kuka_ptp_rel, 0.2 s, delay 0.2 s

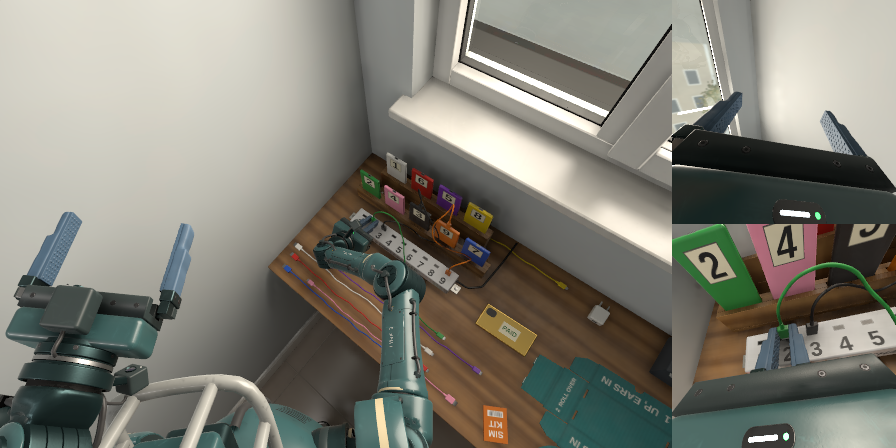R joints 73 14 -122 60 32 -77 -52, 626 -260 60, 57 -65 -49, -75 -66 0, 15. L joints 147 17 -63 98 -110 100 -121, 320 0 803, 97 -20 -11, 22 95 21, 110. Torso joints 491. Base. Camera 120 -249 1142, 43 8 -90, -13 -98 -15

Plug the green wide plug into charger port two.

R: PTP_REL {A1 -1.07, A2 -0.55, A3 0.40, A4 -2.22, A5 0.37, A6 1.56, A7 -0.54}
R: GRIP(0.0)
L: PTP_REL {A1 0.11, A2 0.14, A3 0.14, A4 0.36, A5 0.13, A6 0.21, A7 0.22}
